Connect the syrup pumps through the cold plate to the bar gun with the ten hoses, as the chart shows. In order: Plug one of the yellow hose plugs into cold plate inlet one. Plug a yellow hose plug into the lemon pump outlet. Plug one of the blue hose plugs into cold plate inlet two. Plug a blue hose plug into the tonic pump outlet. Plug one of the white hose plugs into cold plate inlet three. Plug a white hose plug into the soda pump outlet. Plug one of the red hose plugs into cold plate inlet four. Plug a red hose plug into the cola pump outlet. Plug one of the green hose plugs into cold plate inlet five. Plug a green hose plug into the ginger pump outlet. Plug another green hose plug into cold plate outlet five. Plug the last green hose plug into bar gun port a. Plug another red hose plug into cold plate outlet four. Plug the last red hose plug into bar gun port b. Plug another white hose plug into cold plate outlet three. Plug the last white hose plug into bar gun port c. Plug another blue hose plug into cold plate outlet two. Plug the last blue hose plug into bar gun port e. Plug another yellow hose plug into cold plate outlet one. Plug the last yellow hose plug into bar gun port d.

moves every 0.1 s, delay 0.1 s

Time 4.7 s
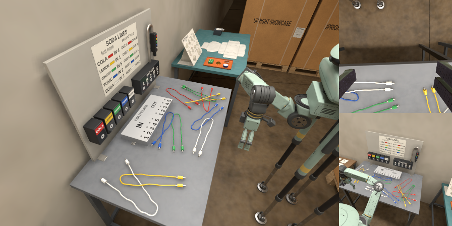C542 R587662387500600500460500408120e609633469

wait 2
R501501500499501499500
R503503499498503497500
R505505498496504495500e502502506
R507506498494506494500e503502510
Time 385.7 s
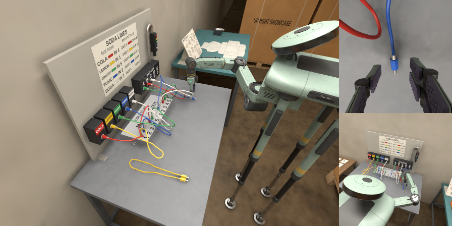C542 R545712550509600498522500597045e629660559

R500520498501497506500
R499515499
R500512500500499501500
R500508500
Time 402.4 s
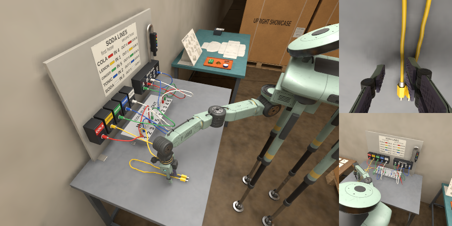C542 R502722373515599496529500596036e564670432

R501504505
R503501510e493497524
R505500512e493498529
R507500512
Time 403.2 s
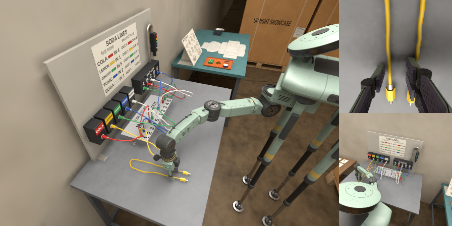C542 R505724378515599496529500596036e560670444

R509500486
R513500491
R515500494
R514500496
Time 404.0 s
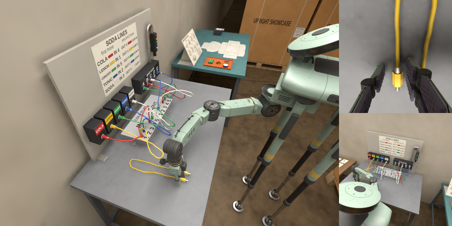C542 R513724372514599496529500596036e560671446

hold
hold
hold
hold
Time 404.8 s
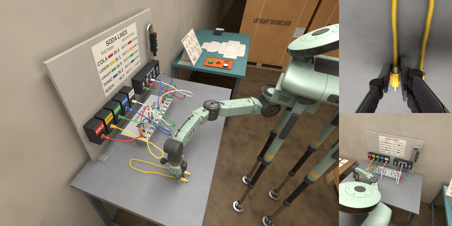C542 R514724373515599496529500596017e559671447

R498463502501501504500
R496453505503503513500
R494448508504505521500
R491445511505506526500e506458522
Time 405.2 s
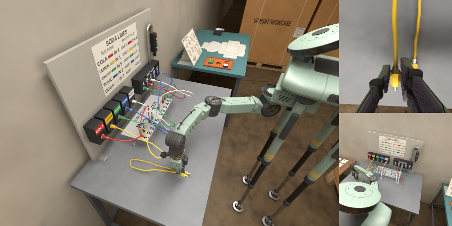C542 R513710374506600497531501595017e560662449

R489446512504507526500e509458519
R488445512504507527500e511461517
R488444513504506527500e512465515
R489445513503505527500e509475513
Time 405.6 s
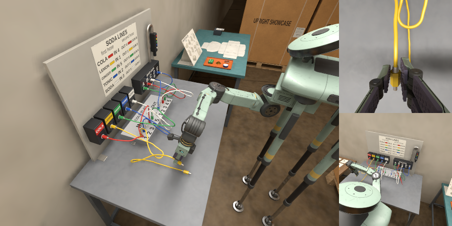C542 R508684379464593505539510592017e564642459

R488444513502506527500e507484512
R488445513502506527500e506488510
R489444512502505528500e505489508
R491443511501504529500e504491508
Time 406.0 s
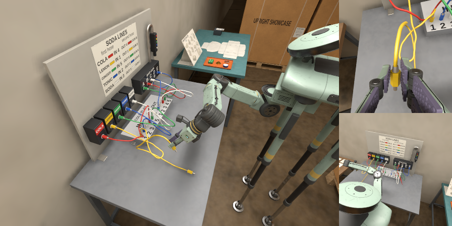C542 R504663384435576511540521589017e566637462

R492444510501504528500e502496506
R492444509500504528500e500500504
R492443508500504528500e500500503
R493443507500503529500e498504502
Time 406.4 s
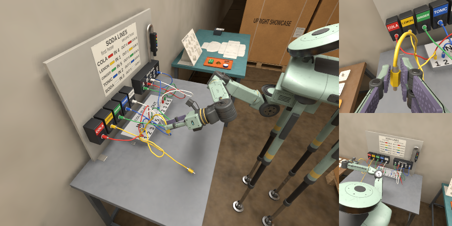C542 R500639388411544516533536587017e568635465

R495442506500502529500e495511501
R496443505500501528500e494514500
R496442504500501529500e495511500
R497441502500500529500e494513498
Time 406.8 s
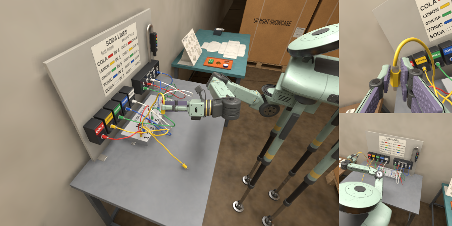C542 R498611391402501518516548586017e566639466

R499442501500500529500e494514497
R499443501500499529500e495513497
R500443501500498529500e498504500
R500442500500497529500e499502499
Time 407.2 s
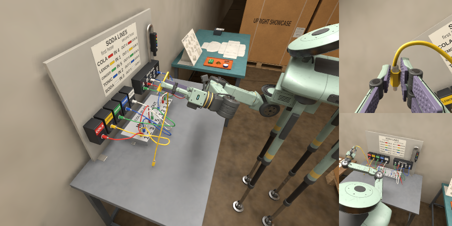C542 R498589392408467518498552585017e564642464

R500444500501497528500e499502496
R499451499501497525500e500500495
R499460499502498520500e500500494
R500472499501499512500e499504492
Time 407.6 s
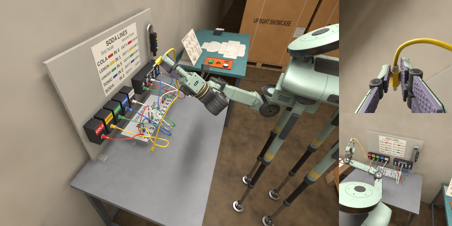C542 R498566392427434515475547585017e564642463

R499484500501499505500e499504495
R498494500
hold
hold
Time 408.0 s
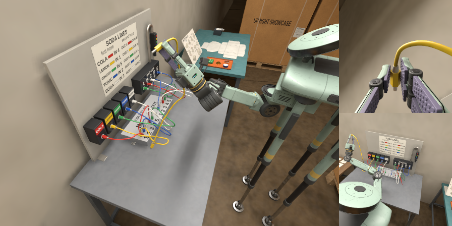C542 R498557392435426513469543585017e564643460

hold
hold
hold
hold
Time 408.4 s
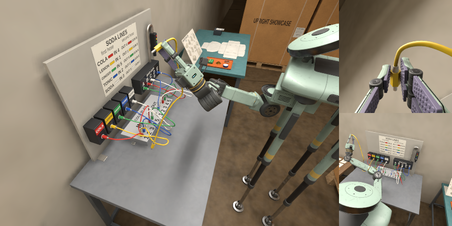C542 R498557392434426513469543585017e564643460

hold
hold
hold
hold
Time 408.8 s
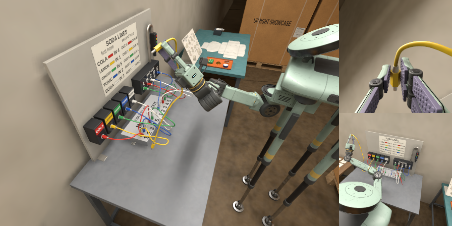C542 R498558392434426513469543585017e564643460

hold
hold
hold
hold
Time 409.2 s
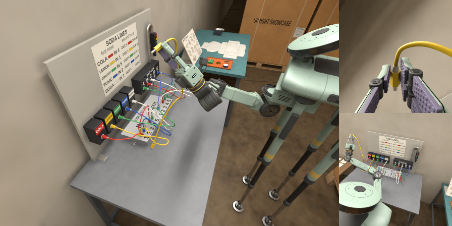C542 R498558392434426513469543585017e564643460

hold
hold
hold
hold
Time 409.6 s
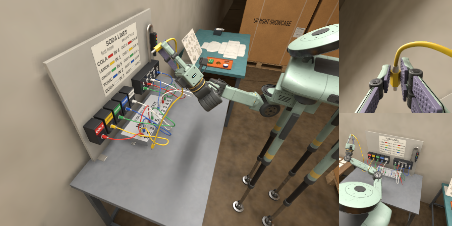C542 R498558392434426513469543585017e564643460

hold
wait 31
R505499498
R513500496
R526499492
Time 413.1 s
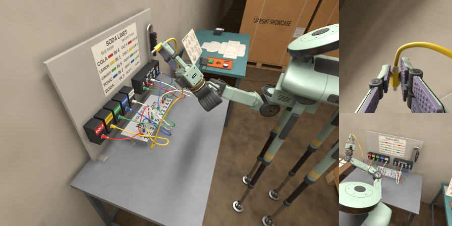C542 R499558391434426513469543585017e564643460

R538500489
R551500489
R558503493e498505498
R558507508e495512506
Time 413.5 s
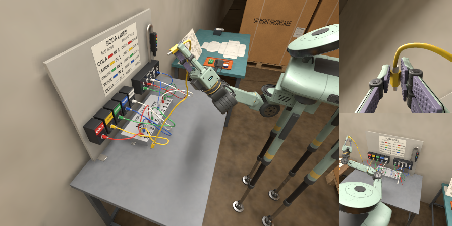C542 R514558388434426513469543585017e564642461

R551512525e496511521
R538516543e498511538
R526520553e500515549
R514525557
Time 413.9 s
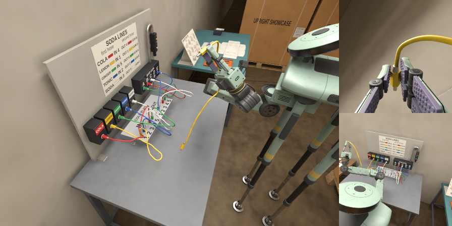C542 R535563396434426513468542585017e563647469

R508530558
R502533556
R498536554
R494538552
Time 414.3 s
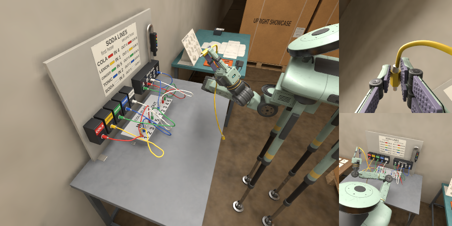C542 R540575420434426513469542585017e565658493

R493537549
R495523533
R498508512
hold
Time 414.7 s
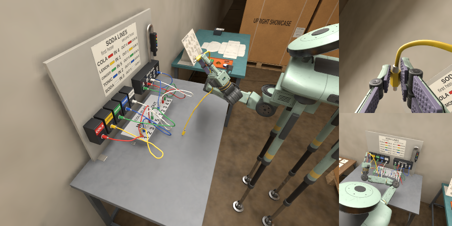C542 R538588439435426513469543585017e572673512

R500500499
hold
hold
hold
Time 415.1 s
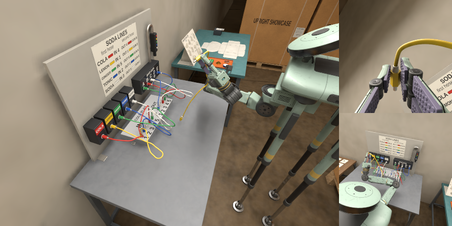C542 R538589439434426514469543585017e572673512

R501512523
R503522548
R508522561e547536551
R513515561e553531548
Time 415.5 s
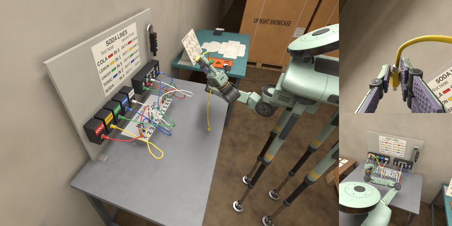C542 R539595451434426513469543585017e584684526

R515507552e549524537
R514502542e541517526
R511500528
R506501518
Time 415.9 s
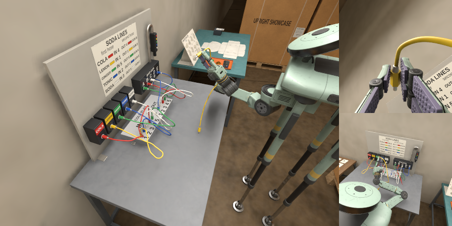C542 R544597470434426513469543585017e598691537

R499504510500502499500
R491509505500503496500
R480519506501505492500
R471528508502507489500
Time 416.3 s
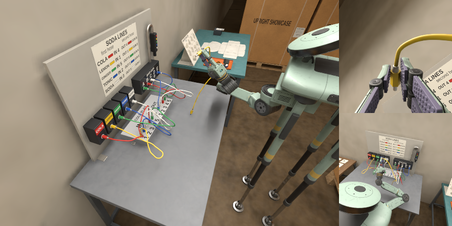C542 R544599475433427515472543585017e604694539

R462538512503509485500
R458543513504509482500
R454546514505509480500
R454547514505509480500
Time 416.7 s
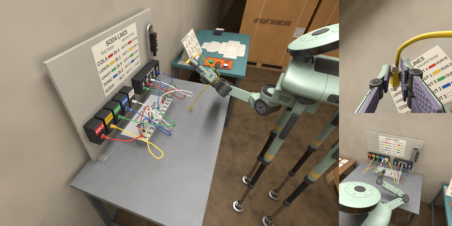C542 R527616480420443521493543590017e606696540

R455548514505509480500
R457549513505508479500e498491502
R461553511506507479500
R468556508506505479500
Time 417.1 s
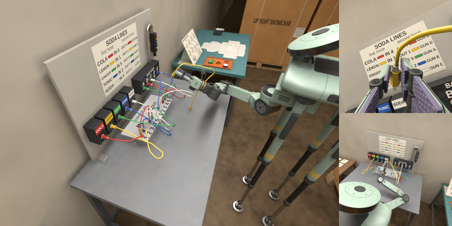C542 R510634485411463528514536592017e605694540

R474560505506505479500
R479561503506504479500
R483563501506503479500
R486566500506503479500
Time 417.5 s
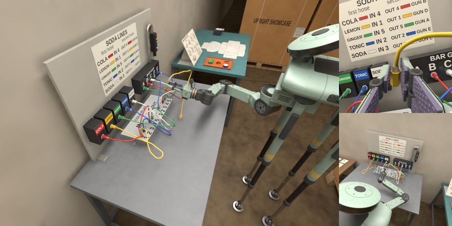C542 R499658488406487532529521593017e604693540

R489565500506502479500
R490565501506501480500
R488563503504501487500
R484557505
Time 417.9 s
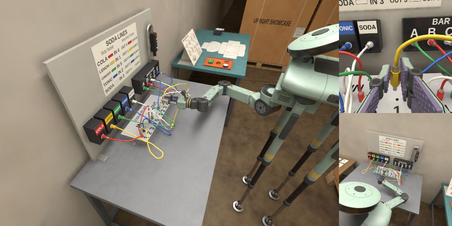C542 R493686488407512535535502593017e603695539

R475537509
R468518512
R472505511
R483499507
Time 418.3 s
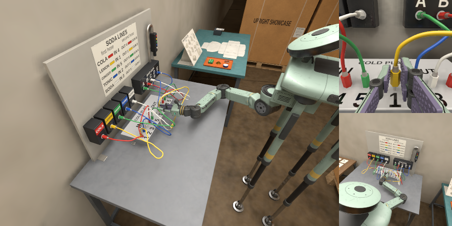C542 R483703492408515536536500593017e601701536

R493497503
hold
hold
hold
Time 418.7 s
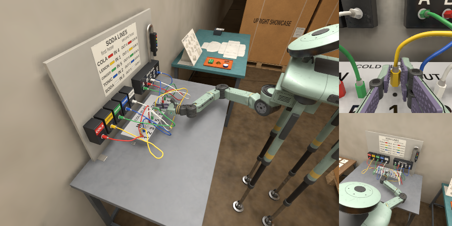C542 R479703494408515536536500593017e600700535

R512500495
R523500491
R529499489
R529499489
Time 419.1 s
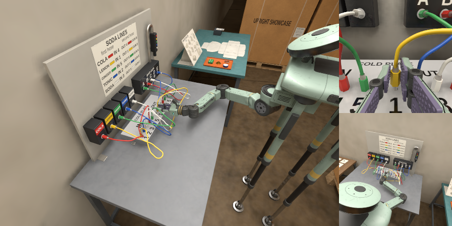C542 R484703492408515535536500593017e602701536

R530500488
R527501489
R514502490
R500504491
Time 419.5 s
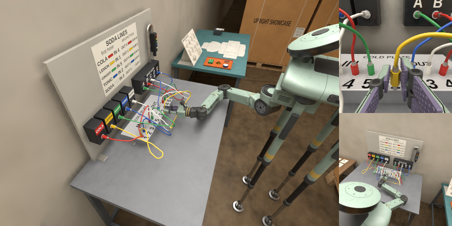C542 R497703486408515535536500593017e605703538

R486505498
R479504506
R477501512
R477500514
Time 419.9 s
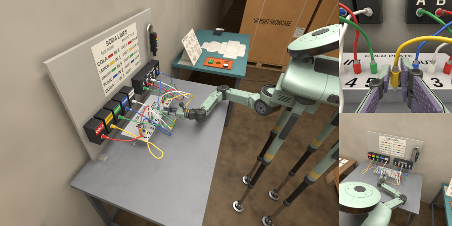C542 R490705487408515536536500593017e602703536

R478498514
R479497513
R483495510
R487494507
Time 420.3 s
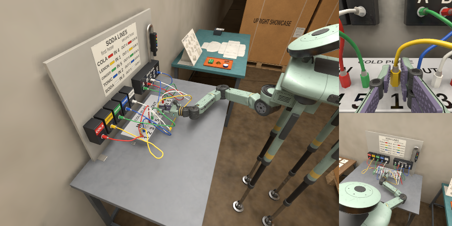C542 R482705492408515536536500593017e601702535

R493496503
hold
hold
hold
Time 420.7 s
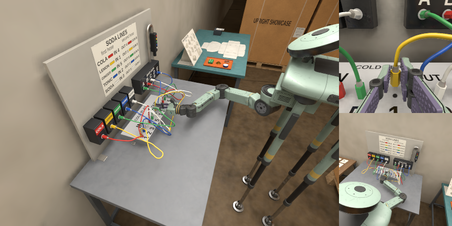C542 R479703494408515536536500593017e599700535

hold
hold
hold
hold
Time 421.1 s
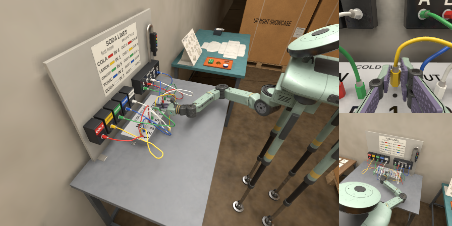C542 R479703494408515536536500593017e600700535

hold
hold
hold
hold
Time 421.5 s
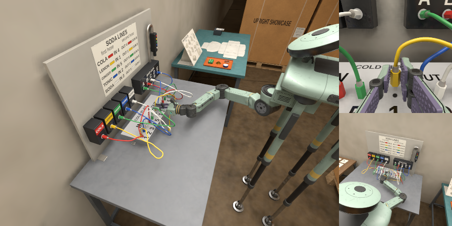C542 R479703494408515536536500593017e600700535

hold
R512500495
R525500490
R531500488
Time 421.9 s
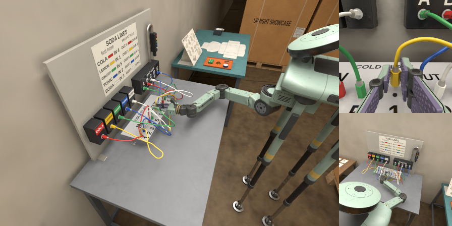C542 R482703492408515535536500593017e601701536

R530500489
R530500489
R531500488
R530499489
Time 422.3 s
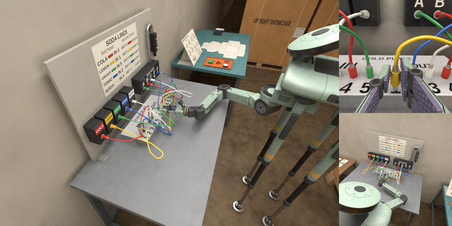C542 R495703487408515535536500593017e606703538

R528500489
R516501488
R502502486
R493503480
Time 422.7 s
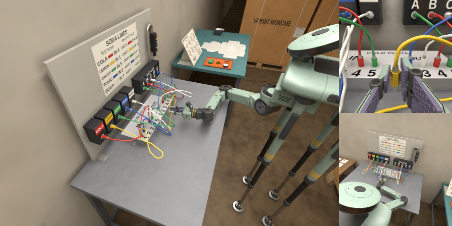C542 R504703483408515535536500593017e607704538

R490503478
R486502483500500500500
R482502492
R481502505
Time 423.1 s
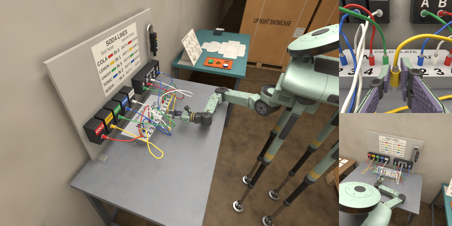C542 R499704475408515536536500593017e598705532

R481501516
R482500522
R483500523
R483500522
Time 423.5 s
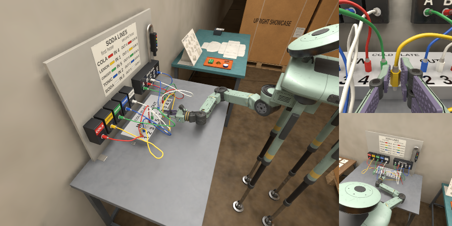C542 R492705480408515536536500593017e599704533

R483500522
R482499522
R481497520
R484495514
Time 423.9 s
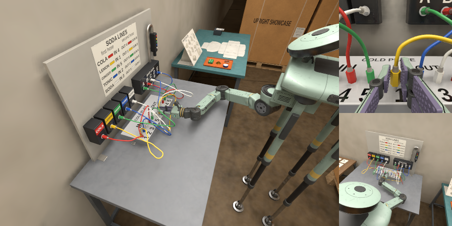C542 R483705491408515536536500593017e601702535

R488494508
R493496503
hold
hold
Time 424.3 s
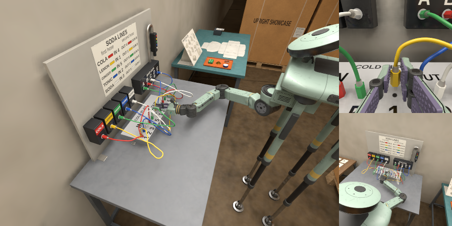C542 R479703494408515536536500593017e600700535

hold
hold
hold
R501504499501499500500
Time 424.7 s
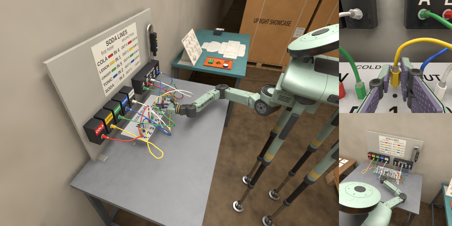C542 R479703494408515535536500593017e600700535

R502508498503499501500
R502509499
R501507500
R500505500
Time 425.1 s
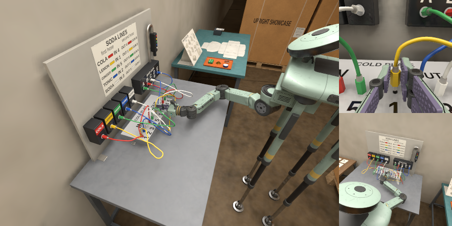C542 R479706493407514535535498594017e601702535

R500505500
R500506500
R500508500500500499500
R499510500499500498500
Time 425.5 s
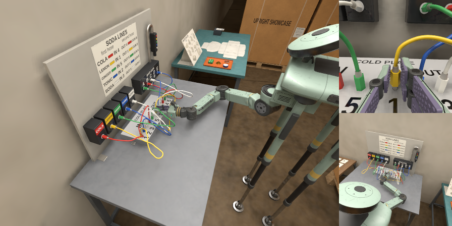C542 R479708493407513535535498594017e601703535

R499514500498500496500e498498499
R498516500498500495500
R498519500498500493500
R498519500
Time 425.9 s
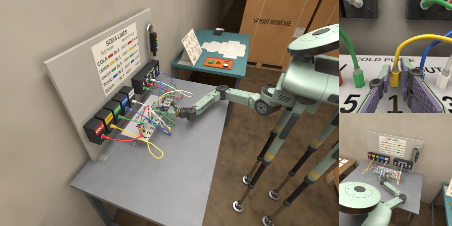C542 R479709493408515535535498594017e600703535

R498515500498500495500
R498514501497500494500
R498513501497500493500
R499506500500500499500
